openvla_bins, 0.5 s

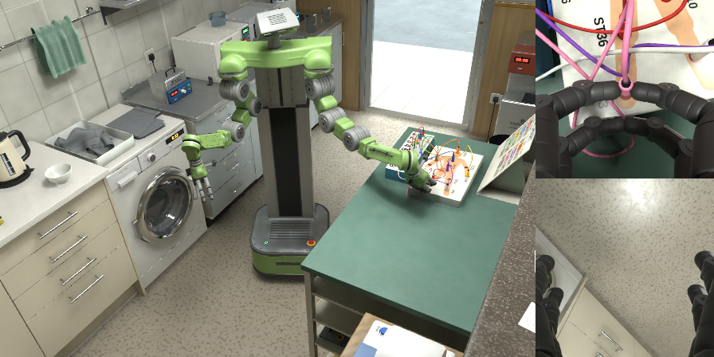R -300 53 2223, 12 80 58, 39 50 -77, 126, tips 18 -74 147, 18 74 147, -18 74 147, -18 -74 147. L 661 34 2037, 49 41 77, 68 36 -63, 6, tips 18 12 131, 18 -11 131, -18 -7 130, -18 6 131. Base. Camera 2111, -9 -81 -57

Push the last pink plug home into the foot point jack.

128 128 128 128 128 128 255 128 128 128 128 128 128 128 128 128 128 128 128 127 129 128 122 125 133 0 128 128 128 128 128 128 128 129 128 128 128 128 128 128 128
